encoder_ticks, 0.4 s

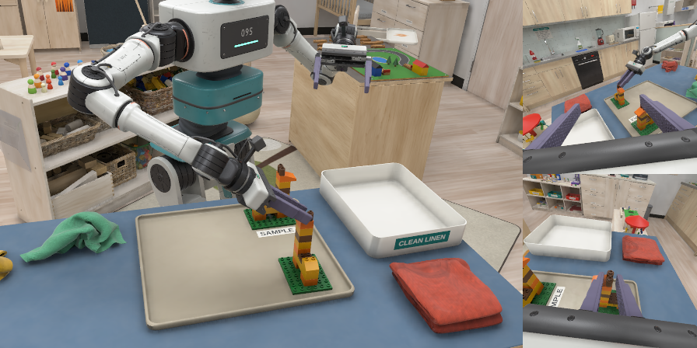R joints 82 70 -103 91 -39 31 -70, 567 -269 166, 48 66 -58, 80 -60 0, 26. L joints 16 47 -2 140 -100 62 -8, 417 96 349, 49 -80 -34, -85 -52 -1, 128. Torso joints 381. Base. Camera 1082 -1072 783, -55 69 -48, 77 64 4
2978,2839,878,3080,1609,2406,1255,26,2226,2580,2020,3636,916,2749,1955,128,381,0,0,2048

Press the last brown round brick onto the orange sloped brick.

3013,2853,873,3097,1583,2423,1297,26,2225,2580,2020,3637,915,2749,1955,128,381,0,0,2048
